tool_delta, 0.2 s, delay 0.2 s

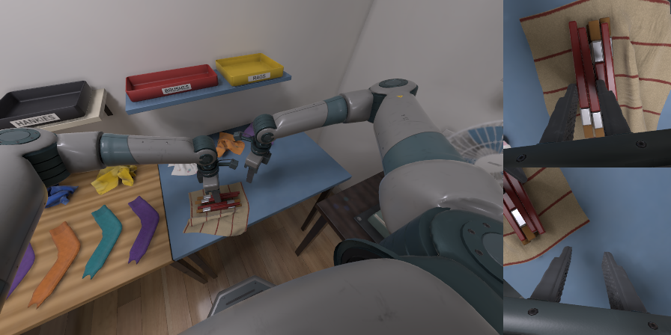R 2 569 443, -15 99 8, 42 0 91, 45. L -141 603 363, 0 100 1, 19 1 -98, 28. Base. Head -23 49. Camera 649, 0 76 65, 100 0 0

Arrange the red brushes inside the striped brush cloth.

R500500500 L503526502499500496495
